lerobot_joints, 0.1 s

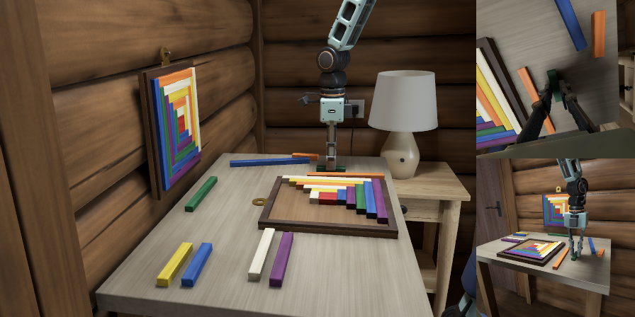R joints 46 53 6 100 -11 27 -33, 405 -326 31, 0 0 -100, 0 -100 0, 19. Torso joints 442. Base. Camera 375 802 403, 24 -92 -30, -97 -24 -5
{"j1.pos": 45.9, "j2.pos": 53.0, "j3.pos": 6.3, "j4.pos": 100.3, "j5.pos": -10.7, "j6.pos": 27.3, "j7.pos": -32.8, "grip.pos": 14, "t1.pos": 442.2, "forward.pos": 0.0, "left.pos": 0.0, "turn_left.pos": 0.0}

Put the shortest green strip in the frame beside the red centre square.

{"j1.pos": 46.0, "j2.pos": 52.0, "j3.pos": 6.4, "j4.pos": 100.7, "j5.pos": -10.6, "j6.pos": 27.8, "j7.pos": -32.8, "grip.pos": 10, "t1.pos": 442.3, "forward.pos": -0.1, "left.pos": -0.1, "turn_left.pos": 0.0}
